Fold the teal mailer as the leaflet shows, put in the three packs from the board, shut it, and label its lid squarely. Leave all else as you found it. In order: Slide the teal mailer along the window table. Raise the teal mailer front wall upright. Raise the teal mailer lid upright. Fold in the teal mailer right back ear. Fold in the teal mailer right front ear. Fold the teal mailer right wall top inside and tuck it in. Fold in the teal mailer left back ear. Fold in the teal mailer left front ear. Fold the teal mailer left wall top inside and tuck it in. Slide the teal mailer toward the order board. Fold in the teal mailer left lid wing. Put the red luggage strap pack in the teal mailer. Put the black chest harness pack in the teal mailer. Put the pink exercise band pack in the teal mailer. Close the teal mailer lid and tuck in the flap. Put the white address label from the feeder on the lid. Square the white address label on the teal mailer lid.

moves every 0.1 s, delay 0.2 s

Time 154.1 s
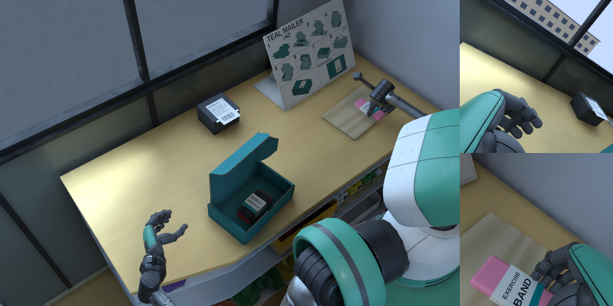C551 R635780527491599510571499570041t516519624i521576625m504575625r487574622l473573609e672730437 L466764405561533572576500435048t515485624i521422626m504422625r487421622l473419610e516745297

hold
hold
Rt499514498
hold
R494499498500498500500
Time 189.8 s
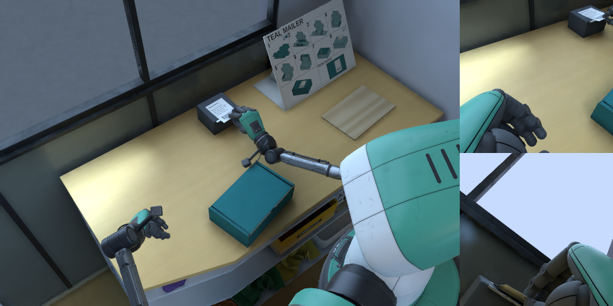C551 R505776517446542573475409533000t515540624i521551625m504552624r488547621l473549609e603750429 L460760394552585510542485411013t515467624i521439625m504440626r487439622l473437609e481724291

R509467482504498503500e523505493 L507500507498501501500t501495499i500503499m500502499
R511470472504497503500e527508487 L515500514495503501500t500498500i500502500m500502500r500502500l500502500
R514477459502495502500e532510479 L525499521492505502500t500497500m500501500
R516484449501494501500e536509475 L531498527491506504500t500495498i500503499m500502499r500502500l500502500
R516491443501494501500 L534498530492506505500t500501500i500501500m500501500
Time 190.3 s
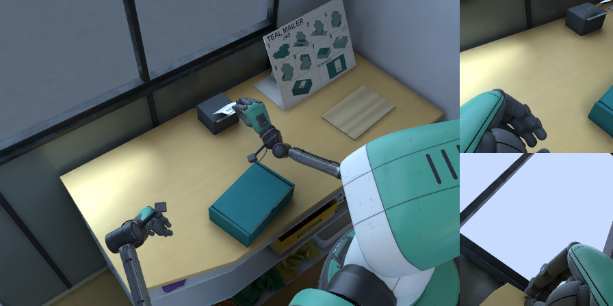C551 R509758509442535574478406527000t515540623i521551625m504552625r488548621l473549609e614753424 L463760397551586507541482410008t515464624i521441625m504441625r487440622l472438609e480724294

R516497440502494502500 L535499529493506505500t500497499i500502499m500502499r500502500l500502500
R516503439502494502500 L534500528495506506500t500503502i500500501m500501501
R516507439502495502500 L533500527497506507500t500501500m501500500r500502500l500502500
R516511439502495503500 L533500526499506508500t500497499i500502500m500501500
R516513439503495504500e528491487 L533500525500506509500t500496500i500504500m500504500r500504500l500504500
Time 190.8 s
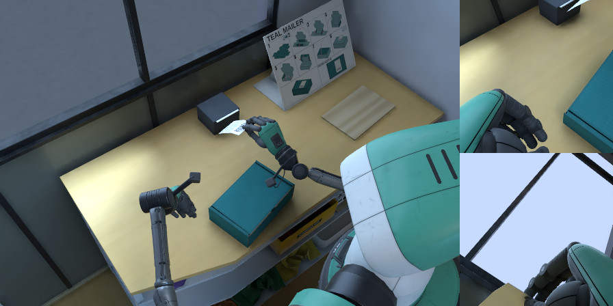C551 R517754480435533568477405523000t515540623i521551625m504552625r488548621l473549609e633756410 L479759411544589490533473410004t515462623i521443625m504443625r487443622l472441609e480723310

R516515440503496504500e524491490 L533500525501506509500t500498501i500505500r500505500l500505500
R516515443503497504500 L532500524502506509500t500499501i500505500m500504500r500505500l500505500
R515515448503497504500m501497498r500501500 L529501521503505509500t500497501m500504500
R513513455503497504500 L524501517503504509500t500498499m500501499
R509510467 L517501512502502507500t501493497i500504498m500502499
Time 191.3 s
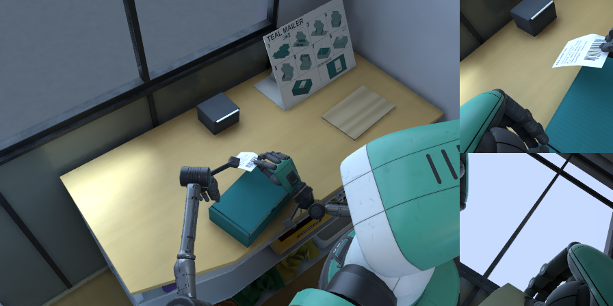C551 R526760449429526565481403517000t515540623i521551625m504552625r488548621l473549609e647752402 L496760423528595486527478406000t515461624i521447626m504447625r487448622l472446610e484723323

R505507479502499502500 L511500508502502504500t501488496i499507498m500503499
R502504490 Lt501492498i500506499m500502500
Lt500497499i500504499m500501500
R500500499 Lt501497499
Li499502499
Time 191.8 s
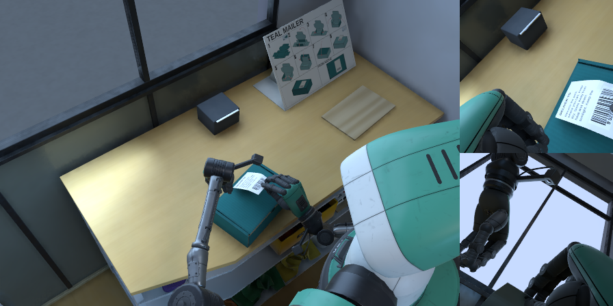C551 R530764434426520564485402513000t515540623i521551625m504552624r488549621l473549609e650751398 L504760429517598488525484404000t515457624i521448626m504450625r487449622l472447609e486723328

Lt501495499
hold
hold
Lt501496498i501500500
Li501499500
hold
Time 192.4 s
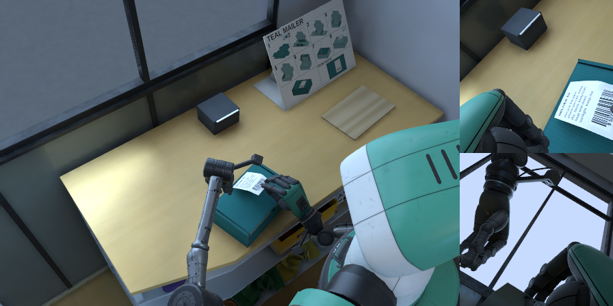C551 R530764434426520564485402513000t515540623i521551625m504552624r488549621l473549609e650751398 L504760429518598489525484404000t514460625i521451625m504450625r487449622l472447609e486723328

Lt501495499
hold
R500501500t502508498m500496498r500501500 L503501503500502500500
R501502499 L506502507500505500500t500496498
R502505498 L512505513500510500500e505496514
R503508497500501500500 L516507519500514501500
R504509497 L519510522500516501500t501495499
R504509498 L519511521500515500500i500499500
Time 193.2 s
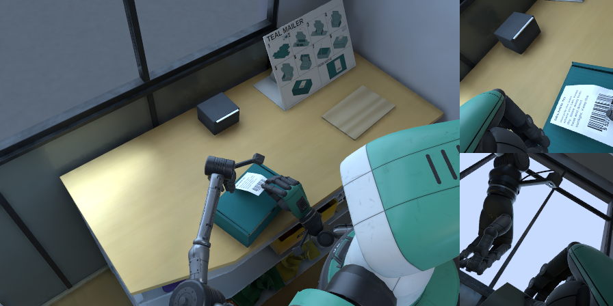C551 R530765433426520564485402513000t515540624i521551625m504552624r488549621l473549609e650751398 L506761432517598487517484403000t514460624i521451625m504450625r487449622l472447609e487722331

R503508498 L518513519500513500500
R502507498 L517515517501511500500
R502505498 L514516514501508500500t501496498
R502504499 L511515510500506500500e510498511
R501503499 L506514506e505496507
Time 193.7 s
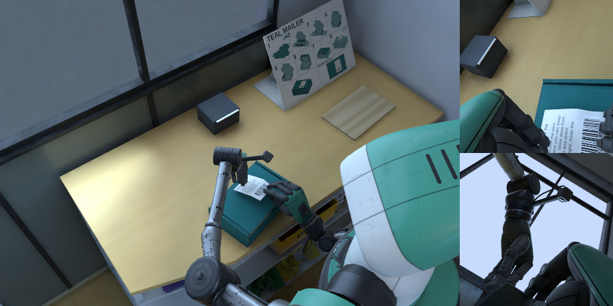C551 R532770432427520565485402513000t515540624i521551625m504552624r488549621l473549609e649752397 L515768442512598483492484402000t514460624i521451625m504450625r487449622l472447609e495722343

L502513503501501500500e501497503
L501514501t500496499
L500513500e500500500
L500511499e499498501
L499507500e498496501
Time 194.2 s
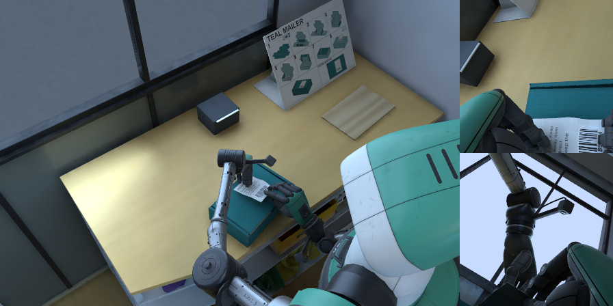C551 R533771432427520565485402513000t515540624i521551625m504552624r488549621l473549609e649752397 L518775445512598483487484402000t514460624i521451625m504450625r487449622l472447609e498721346

L499507499
L499506498499500500500
Li501497500
hold
Rt501508497i499495498r500501500
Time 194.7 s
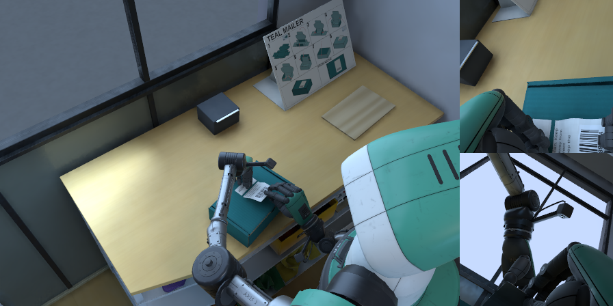C551 R533771432427520565485402513000t516539624i521551625m504551624r488549621l473549609e649752397 L519777446511598484486485402000t514461624i521452625m504453623r488452620l472447609e498720347

Rt501503499i500498499m500499499
Rt500499500i500501500m500501500r500501500
Rl500501500
Rt500498500i500502500m500502500r500502500l500502500
Rt500497500i500502500m500503500r500503500l500503500
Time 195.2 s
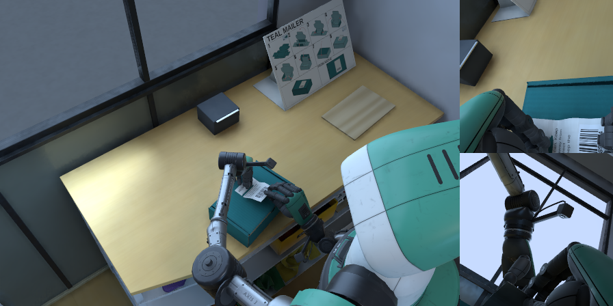C551 R533771432427520565485402513000t516539624i521551625m504552624r488550621l473549609e649752397 L519777446511598483486485402000t514461624i522452625m504453623r488452620l472447609e498720347

Rt500496500i500504500m500504500r500504500l500505500
Rt500493500i500508500m500507501r500509501l500511500
Rt500492500i500508500m500506501l500509500
Rt499493500r500506501
Rt499495500l500504500
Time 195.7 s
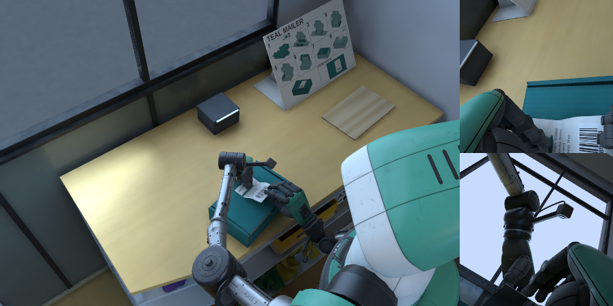C551 R533771432427520565485402513007t515534624i521556625m504557624r488555621l473555609e649752397 L519777446511598483486485402000t514461624i522452625m504453623r488452620l472447609e498720347

Rm500501500r499502500
R500500500
R501500499t499500500
R502500498t499501501
R503499498t499502501
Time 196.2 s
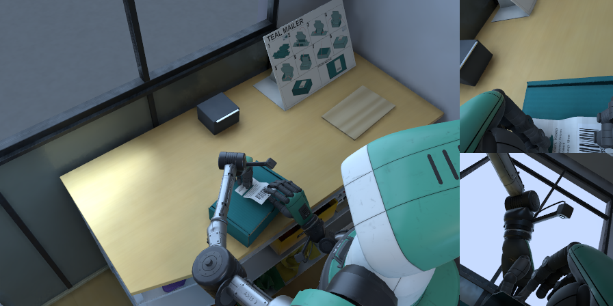C551 R533771432427520565485402513019t515527624i521562625m504561625r487562622l473564609e649752397 L519777446511598483486485402000t514461624i522452625m504453623r488452620l472447609e498720347

R503499498
R503499498t500503500
R503499497t499504499
R505499496t499505499
R506499494t499507498
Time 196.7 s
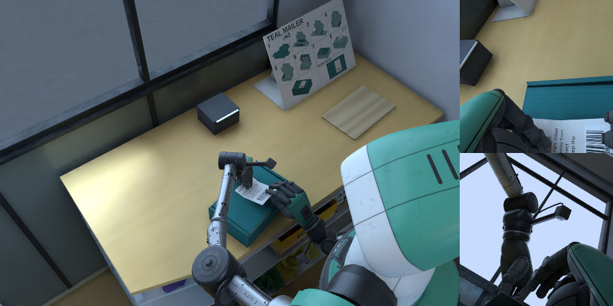C551 R534771431427520565485402513020t515526625i521562625m504561625r487562622l473564609e650751397 L519777446511598483486485402000t514461624i522452625m504453623r488452620l472447609e498720347

R508500493
R509500492t500508498 Lt501492498i500498500m500498502
R508500493 Lt502488496i500501499m500499501
R506501495t500505499 Lt502487496
R503501497 Lt502487496i499502499
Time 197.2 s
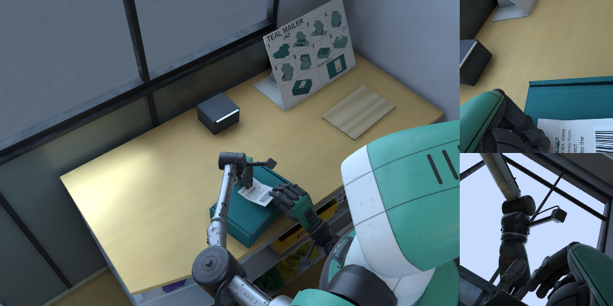C551 R537771428427520565485402513017t514530624i521562625m504561625r487562622l473564609e652750396 L519777446511598483486485402000t514461624i522453625m504453623r488452620l472447609e498720347

hold
Rt500501499 Lt502487496
Rt500499500
Lt502488496
Rt500498500 Lt502489497
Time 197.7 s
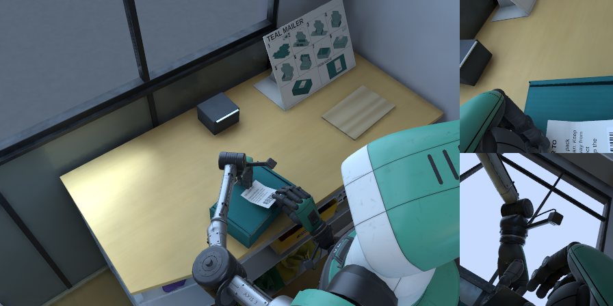C551 R539771427427520565485402513012t515534624i521562625m504561625r487562622l473564609e654749395 L519777446511598483486485402000t513460624i521453625m504453623r488452620l472447609e498720347

R499500501t500498500
R499500502t500497500 Lm500499501
Rt501498501 Lt502492498i500501500
Rt500498501
L498506499
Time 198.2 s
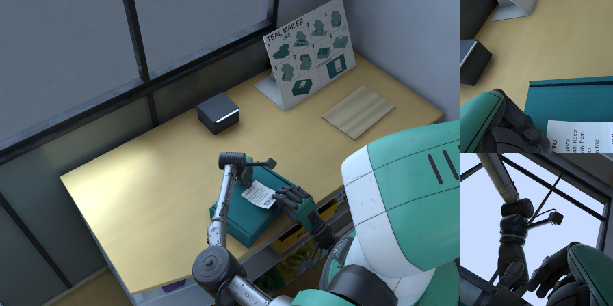C551 R538771427427520565485402513015t515532623i521562625m504561625r487562622l473564609e654749395 L519777446511598483486485402000t513459625i521452625m504453623r488452620l472447609e498720347

Lm500499501
Ri500497500m500497500r500496500l500496500
Ri500496500m500495500r500495500l500495500
Ri500496500r500495500l500495500
Ri500496500m500495500r500495500l500495500
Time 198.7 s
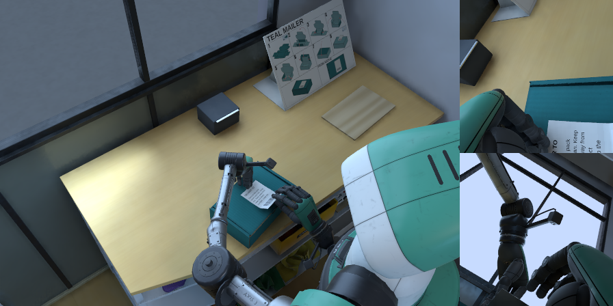C551 R538771427427520565485402513017t515530624i521562625m504561625r487562622l473564609e654749395 L519777446511598483486485402000t514459625i521452625m504453623r488452620l472447609e498720347

Ri500496500m500495500r500495500l500495500
Ri500495500m500495500r500495500l500495500
Ri500495500m500496500r500496500
Rt500503500i500499500m500500499r500496500l500496500
Rt500507498i500499499m500500499r500496500
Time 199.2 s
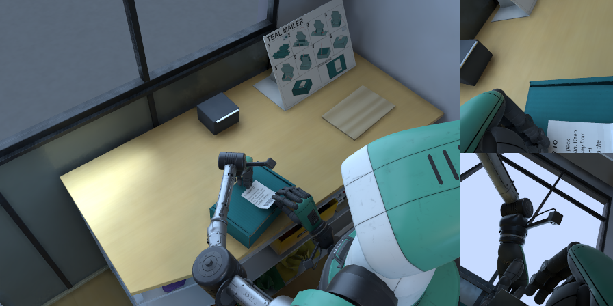C551 R538771427427520565485402513009t515530625i521555625m504553625r487554622l473555610e654749395 L519777446511598483486485402000t514459625i521452625m504453623r488452620l472447609e498720347

Rt500509498i500499499
Rt500508498i500497499m500498500
Rr500499500l500498500
R499500501t500505499 L498505499
R499498501t501506498i499497499m500497499r500499500 L497502498
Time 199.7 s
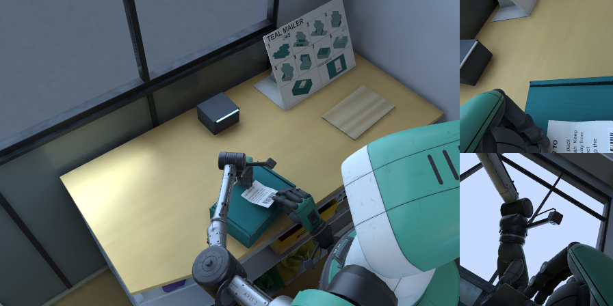C551 R538771427427520565485402513000t515537623i521552625m504552624r487549622l473551610e654749395 L519777446511598483486485402000t514459625i521452625m504453623r488452620l472447609e498720347

R498494501t501508498i499496499 L495498497
R498490501m500496499 L493491496
R497488502i500495499e502498503 L492483495500499500500t502492497
R495488504500501500500t501508497i500495498e500500504 L491478491500496500500
R492490507t501509497i500494498m501496498 L490477487500494500500
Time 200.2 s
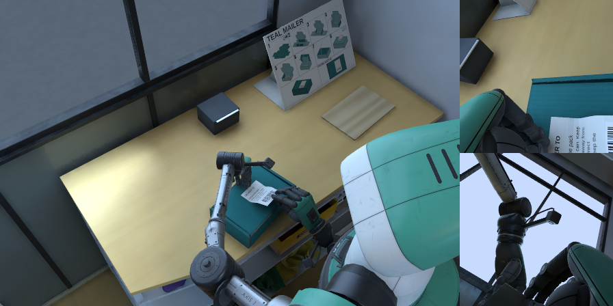C551 R538769427427520565485402513000t515538623i520551625m504551625r487548622l473549610e654749395 L517776445511598483486484402000t514458625i522450626m504451625r487450621l472447609e496719346

R490493510 L490478485500491500500t502492497i499504498
R489495511 L491481485500491499500t501495499i499502499
R491497509500501500500t500509497m500496498 L493486488500493499500t501497499m499500500
R495499505 L495491492499495500500t501497499i500499500m500500501
R498499502 Lm500499500
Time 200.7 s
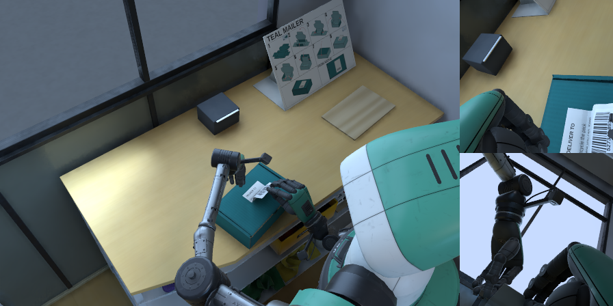C551 R534764431427520566485402513000t516538623i521550625m504550625r487547622l473549610e652750397 L513766439513598484497485401000t514458624i521450625m504450625r487450622l472447609e489716339

Lm501500500
L501500500
hold
hold
hold
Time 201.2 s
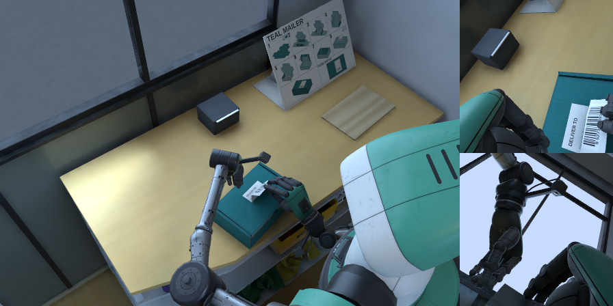C551 R532764433428520566485402514000t516538623i521550625m504550625r487547622l473549610e651751397 L511763436514598485502484401000t513460624i521451625m505450625r487450622l472447609e487716337

R501500499 Li501499500
hold
Lt501497499i501498500
hold
hold
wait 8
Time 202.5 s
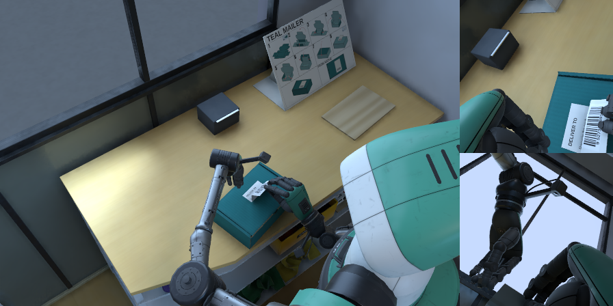C551 R532764433428520566485402514000t515538623i521550625m504550625r487547622l473549610e651751397 L511763436514598484502484401000t514460624i522451625m505450625r487450622l472447609e487716337

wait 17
R500500500498500499500 L502502495500499500500
R500500499497500497500 L504505490500498500500
R501499498495501494500 L507510482500496500500
R501499499493501492500 L509514476500495500500e492507478
R501499499491501490500 L510518476500495499500i500497500e493509478
R500500499490501489500 L508520481500495499500e496510483
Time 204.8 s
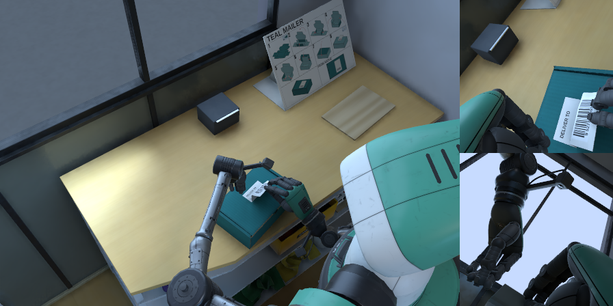C551 R532764432430528565479404519000t515538623i521550625m504550625r487547622l473549610e652750395 L513766431515598485506484401000t514460624i522451625m505450625r487450622l472447609e486717333

R500500499490500489500 L506522488500496500500e500511489
R500499500490500490500 L504521494500497500500i501498500
R500498500492500492500 L502518497500498500500t500498498i501498500
R500498499494500494500 L501514499
R500498499497500496500 L500508500t500497498
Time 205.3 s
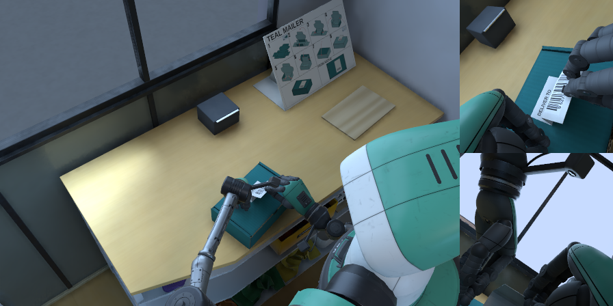C551 R533765432437550559464413534000t515538623i521550625m504550625r487547622l473549610e655748384 L517775424516598487513485402000t514460624i522451625m505450625r487450622l472447609e485722325

R500498500 L500508499t500495499i500498500
R500497500m500495498
R500495499 Lm499498502
R500495499499500500500 L500507497
R500496500 Lt501495498
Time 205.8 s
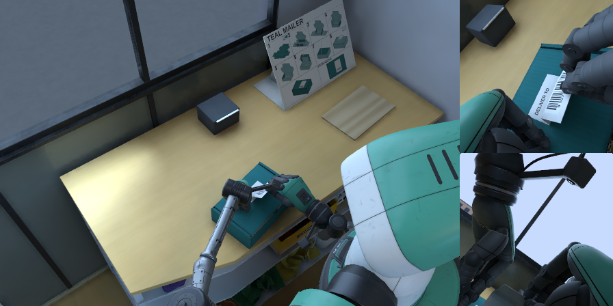C551 R533764432440557557458418538000t515538623i521549625m504550625r487547622l473549610e655748377 L517778425516598488514486402000t513461624i522452625m505453623r488452620l472447609e485724325

hold
hold
hold
hold
hold
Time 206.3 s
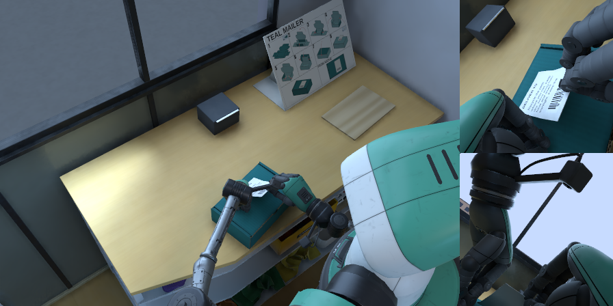C551 R533763431440557556458418539000t515538623i521550625m503549625r487547622l473549610e655747376 L517778425516598488514486402000t513461624i522452625m504453623r488452620l472447609e485724325

hold
Lt500496499
R499500500
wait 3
R500500501502500502500 L498503498
R500501501504499504500 L497498499499502499500
R500502501508498508500 L495489502499504500500
R500502501511498511500 L493480506500505500500
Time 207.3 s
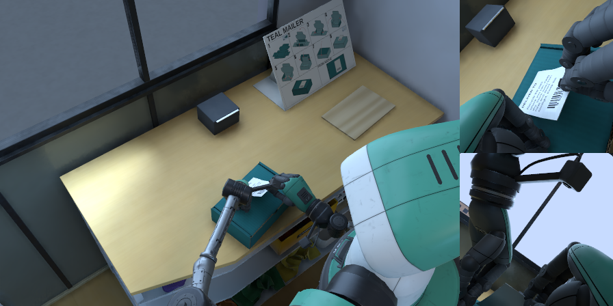C551 R533763432439555557460416538000t515538623i521550625m503549625r487547622l473549610e655747377 L517778424516598487514485402000t513461624i522452625m504452624r488451621l472447609e485724325

R500504501512498513500 L494474513500506500500
R500506501511498513500 L495474518500508499500
R499508501510499512500 L498478524500509499500
R499510501508500510500 L501485528500510500500
R500511500505500506500 L507495528500509500500
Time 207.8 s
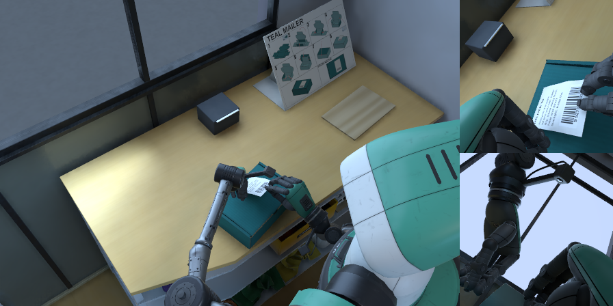C551 R533764432428530563477405520000t515538623i521550625m503549625r487547622l473549610e655748393 L514767430515598485502484401000t513460624i522452625m504451625r487450622l472447609e485719330

R501512499 L512505524501509500500
R502511499 L514513519501508501500e515500520
R502509498500500500500 L513517514501506501500e514501516
R501507498 L508517509500504500500
R501504499 L505516505500503500500
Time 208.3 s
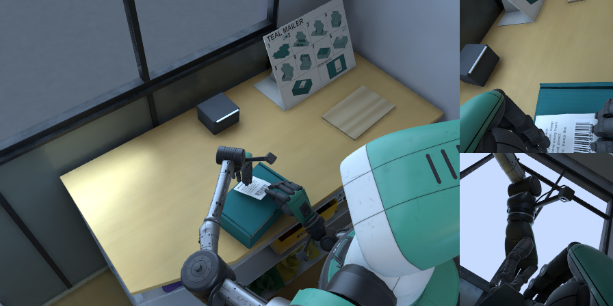C551 R533769432426521564485402514000t515538623i521550625m503549625r487547622l473549610e651751397 L519768442512598483486484402000t513460624i522452625m504451625r487450622l472447609e492717343

L502515502
L501514500
R500500500 L500513499
L500513499
L500511499
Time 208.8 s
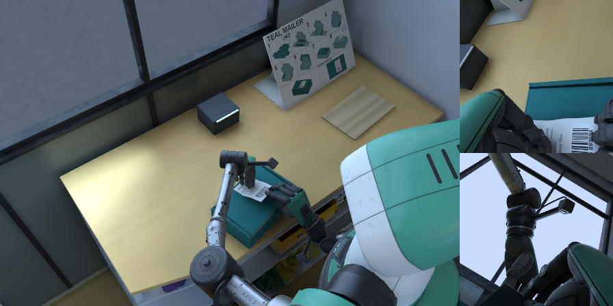C551 R533771432426520564485402513000t515538623i521550625m503549625r487547622l473549610e650751397 L521776444511598482483484403000t513460624i522452625m504451625r487450622l472447609e497719346

L499511499m500498501
L499511498t501493498i500499500m500498501
Lt502488496i500501499m500499501
Lt502486496i500502499
hold
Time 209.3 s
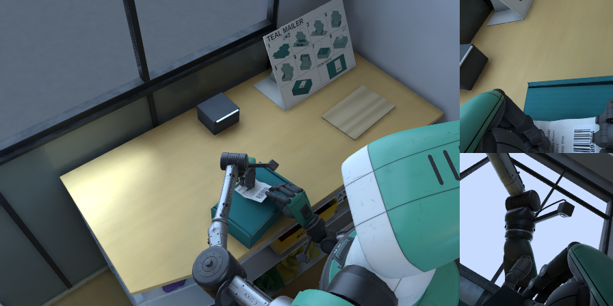C551 R534771431426520564484402513000t515538623i521549625m503549625r487547622l473549610e650751397 L521777445510598484483485403000t513461624i521453625m504454623r488452620l472447609e498720347

L499510497i499502499
L499508497t503487496
Rm501495497 L499505498t503488496i499501499
L499504498
R501500500 L499502498t503488497m500499501
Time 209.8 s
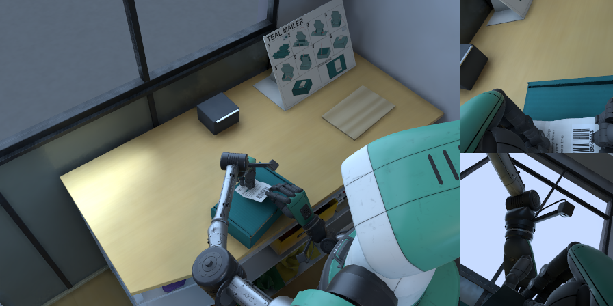C551 R534771431426520564484402513000t515538623i521549625m503549625r487547622l473549610e650751397 L521777445510598483483485403000t513459624i521453624m504453623r488452620l472447609e498720347

R502500498
R503500497 Lt503490497
R503499497 L499504498t502493498i499500500m500499501
R503499497 L499506498t502494498
L499508498t502492498i500501500
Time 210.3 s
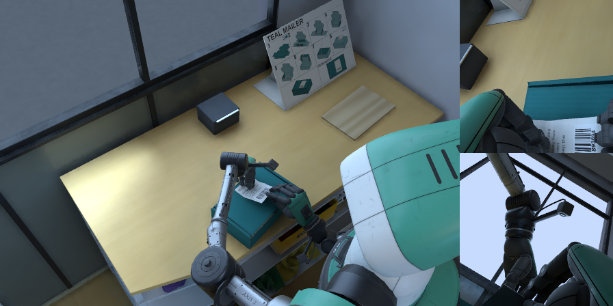C551 R534771431426521564484402513000t515538624i521549625m504549625r487547622l473549610e651751396 L521777445511598483483485403000t513459625i521452625m504452623r488451620l472447609e497720346

L499510497t503489497i500502499m500499501
L499511497t503489497
Lt503490497
Ri500498499m500497499 Lt503489497i500503499
Rt500506498i500499500m500499500 Lt503489496
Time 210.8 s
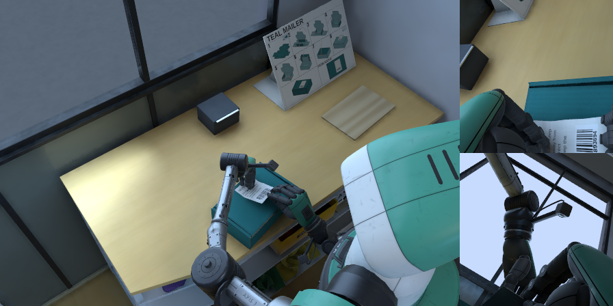C551 R535771430426520564484402513000t515537624i521548624m504547624r487547622l473549610e651751396 L521777445511598484483486402000t513459625i521451625m504453623r488452620l472447609e497720346

Rt500505499i500501500
Rt500501500i500499500 Lt502491497i500502499
Rt500499500i500500499m500500499r500501500l500501500 Lt502490497
Rt500498500i500501500m500501500r500502500l500502500 Lt503489497i499503499
Rt500497500i500503500m500503500r500503500l500503500 Lt503488496m500500501
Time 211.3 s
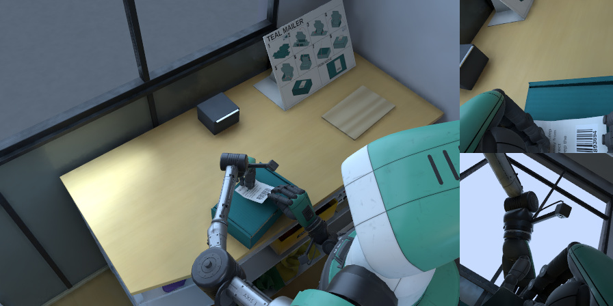C551 R535771430426520564485402513000t515538624i521548625m504547624r487547622l473549610e651751396 L521777445511598484483486402000t513459625i521452625m504453623r488452620l472447609e497720346

Rt500496500i500504500m500504500r500503500l500503500 Lt503489496
Rt500493500i500508500m500508500r500507500l499507500 Lt503491497i500502499m500499501
Rt500491500i500511501m500512501r500513501l499513500
Rt500491500i500510501m500511501r500511500l500508500
Rt500493500m500507501l500506500 Lt502493498i500501500
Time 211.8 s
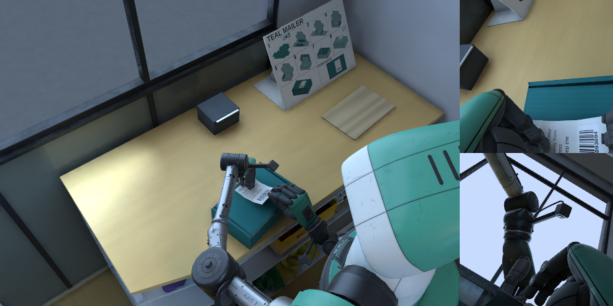C551 R535771430426520564485402513007t515532624i521553624m504553624r487553622l473555609e651751396 L521777445510598484483486403000t513459625i521452625m504453623r488452620l472447609e497720346

Ri500503501r500503499l500503500
R500500500l500503500
R502500499i500501500 Lt502492497
R504500497t500500501
R507500494t500503501
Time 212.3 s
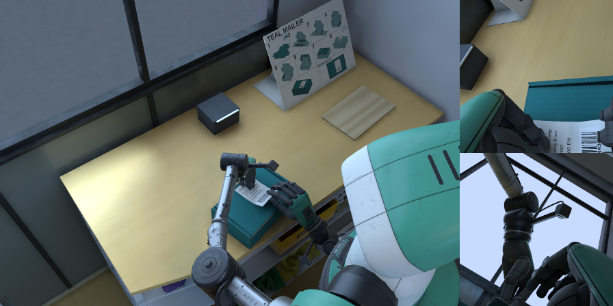C551 R535771430426520564484402513024t515524624i521562626m504562625r487563621l472564610e651750396 L521777445511598484483486402000t513459625i521452625m504453623r488452620l472447609e497720346

R509500492t500505500 Lt502490497
R509501492t500506499 Lt503489497i499502499m500499501
R507501494t500506499
R505501496t500505500 Lt502491497
Lt503490497i500502499
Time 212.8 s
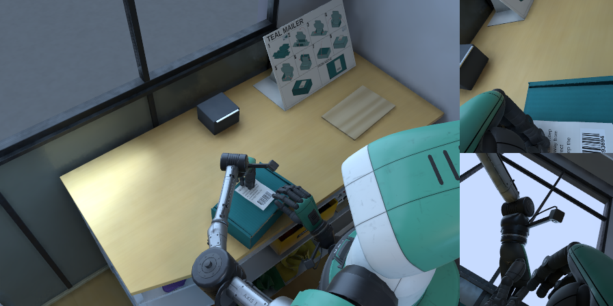C551 R539771426426521564484402513020t515527624i521563625m504562625r487564621l473565610e654749395 L521777445511598484483486402000t513459624i521452625m504453623r488452620l472447609e497720346

hold
R499500501
Lt502491498i500501500
Rt500499500i500501500m500502500r500501500l500501500 Lt503490497i500502499
R502499504 L500510496t503485495i499505498m500501501
R506497508t500497500i500503500m500503500r500502500l500503500 L502509496t503483493i499506497m500501500
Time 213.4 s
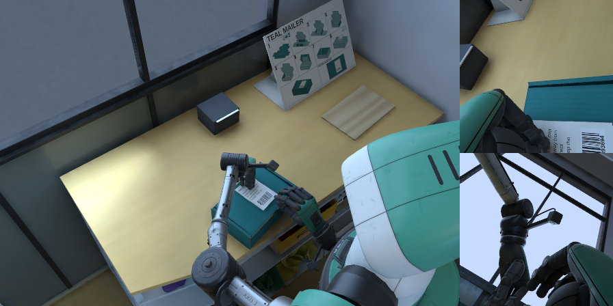C551 R540771425426520564485402513016t515531624i521563625m504562625r487564621l473565610e655748395 L521777445510598484483485403000t513459625i521452625m504452623r488452620l472447609e497720346

R511495512 L505507494t503485494i499505497
R514493516t500497500i500503500m500502500r501502500l500503500e512488513 L509505492499499499500t504482493i499507497m500502500
R515491522t500497500i500503500m500503500r501503500l500503500 L512504490499496499500t504480492i499507497
R514490528r500503500 L513503489499492499500t505479491i499508496
R513489532t500495500i500504500m500505500r500505500l500504500 L515503487499489499500
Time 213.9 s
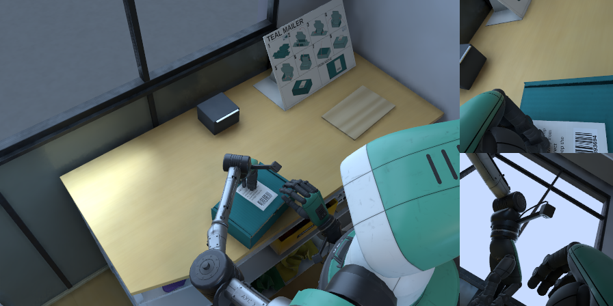C551 R545768431426521564484402513023t515528624i521566625m504566625r488566621l473569610e659745398 L523777443510598484484485402000t513458624i520453624m504452623r488452620l472447609e497720345

R512488535t500497500i500502500m500502500r500502500l500502500 L515503485499486499500t505478491m501503499
R509487536t500495500i500505500m500505500r500505500l500505500 L516504485500484499500e494505489
R506488537t500498500i500502500m500502500r500502500l500502500 L516504485499482499500i500508496e496505491
R504489537t500495500i500505500m500505500r500505500l500505500 L517504485499481499500e499507493
R503491536 L517504486499481499500
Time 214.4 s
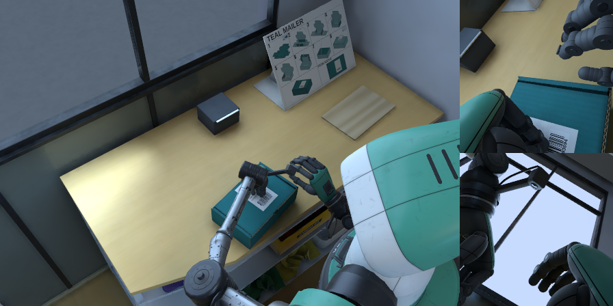C551 R551762448426521564484402513034t515523624i521571625m504571625r488572621l473574610e664737406 L530777437514598487507486401000t512458624i520453624m504452624r488451621l472447609e494723340

R502492529 L514504488499484500500t504486495i500504498m500502499
R501494521 L511504491499488500500t503489497i499502499m500501500
R500497510 L506503494t502493498i500500499m499500501
R500499503 L503503497500497499500t502496498i500498500m499498501
Lt502499499i501496501m499498502
